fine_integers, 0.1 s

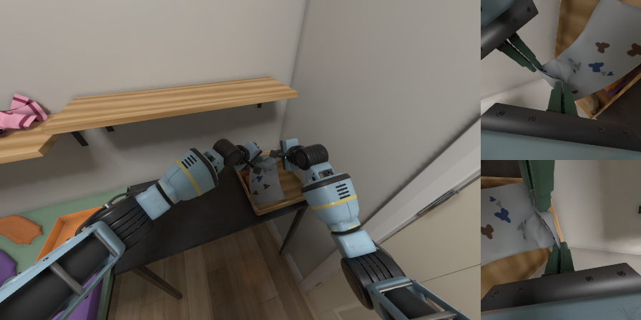R 704 -158 164, 78 25 -57, 55 16 82, 3. L 681 -76 151, 55 -57 -61, -17 64 -75, 3. Base. Head 0 42. Camera 179 0 598, 74 0 -67, 0 -100 0
70419,-15797,16441,14262,19194,10182,269,68083,-7582,15113,-5384,24132,-10358,298,0,0,0,8,7329

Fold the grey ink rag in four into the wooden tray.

69762,-16003,14995,14370,19371,9957,374,67617,-7786,13826,-5914,24216,-10398,387,-1,4,2,8,7325
